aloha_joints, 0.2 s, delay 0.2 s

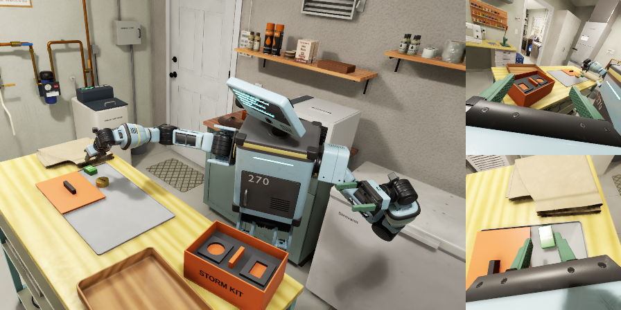R joints 126 112 -102 78 -142 87 73, 122 -896 1084, -23 -63 -74, -94 33 0, 44. L joints 26 51 32 129 -59 71 -18, 338 287 1305, 41 -91 -8, -91 -42 4, 110. Torso joints 502. Base. Camera 1329 104 1890, -87 -20 -45, -27 96 9
[0.460, 0.888, 0.552, 2.244, -1.024, 1.236, -0.313, 1.00, 2.198, 1.954, -1.780, 1.362, -2.470, 1.524, 1.282, 0.40, 0.502, 0.000, 0.000, 0.000]

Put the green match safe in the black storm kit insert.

[0.460, 0.887, 0.552, 2.244, -1.024, 1.237, -0.314, 1.00, 2.192, 1.952, -1.800, 1.344, -2.466, 1.506, 1.304, 0.40, 0.502, 0.000, 0.000, 0.000]
